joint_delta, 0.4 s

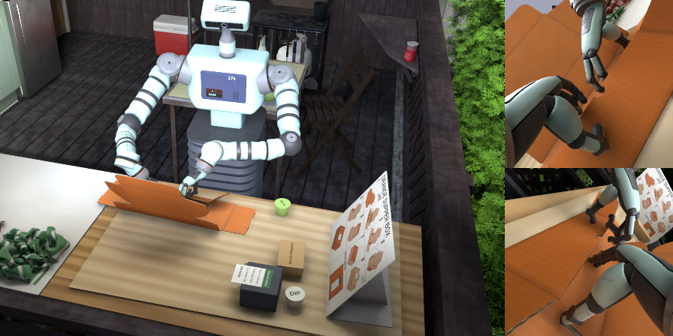R joints 52 30 -28 64 109 -96 -35, 548 -141 22, 2 2 -100, 6 100 2, 81, tips 12 -9 103, 18 89 104, 4 92 105. L joints 61 27 -65 94 39 -67 76, 526 -39 40, 23 -12 -97, -85 46 -26, 26, tips 14 -12 90, 13 -65 91, 5 -37 63. Torso joints 303. Base. Camera 2054 421 1263, -82 -12 -56, -17 99 4

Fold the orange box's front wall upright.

R509491490473493492491489t501504500i500500500m501488503 L494493494472474534490496t496496501i500499500m500500500 T499 B500500500
